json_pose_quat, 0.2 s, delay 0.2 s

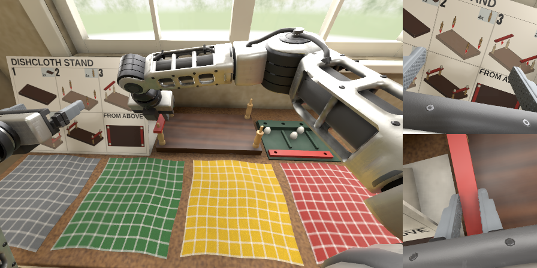R 561 -32 102, 47 -17 -87, -35 -94 -1, 23. L 507 202 217, 96 -17 -21, -18 -98 0, 110. Base. Head -18 42. Camera 119 -26 408, 71 -23 -67, -31 -95 0
{"right": {"position": [0.561, -0.032, 0.102], "rotation": [0.043, 0.950, -0.172, 0.256], "gripper": 0.023}, "left": {"position": [0.507, 0.202, 0.217], "rotation": [0.055, 0.774, -0.070, 0.627], "gripper": 0.110}, "base": [0.000, 0.000, 0.000], "head": [-0.315, 0.734]}

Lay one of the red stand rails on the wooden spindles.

{"right": {"position": [0.562, -0.032, 0.101], "rotation": [0.042, 0.951, -0.173, 0.251], "gripper": 0.038}}
